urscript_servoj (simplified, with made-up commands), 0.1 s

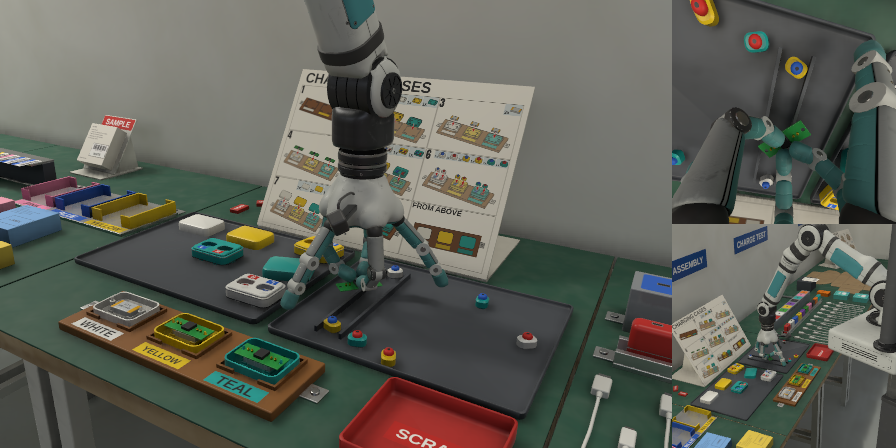R joints -14 54 97 -1 28 -56, 583 129 34, 0 -1 -100, 33 95 -1, 11, tips 0 -13 133, 103 -33 138, 8 11 133, -8 11 133, -102 -33 138. Torso joints 781. Base. Camera 136 -395 370, 58 74 -35, 79 -61 2
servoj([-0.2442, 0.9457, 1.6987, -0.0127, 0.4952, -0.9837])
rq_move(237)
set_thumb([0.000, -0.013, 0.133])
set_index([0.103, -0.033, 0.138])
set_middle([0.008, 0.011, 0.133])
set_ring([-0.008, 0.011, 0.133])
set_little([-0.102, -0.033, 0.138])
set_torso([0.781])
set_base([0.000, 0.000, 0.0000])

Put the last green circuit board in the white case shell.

servoj([-0.2911, 0.8831, 1.8019, -0.0148, 0.4570, -0.8386])
rq_move(255)
set_thumb([0.000, -0.011, 0.131])
set_index([0.103, -0.033, 0.137])
set_middle([0.007, 0.010, 0.131])
set_ring([-0.007, 0.010, 0.132])
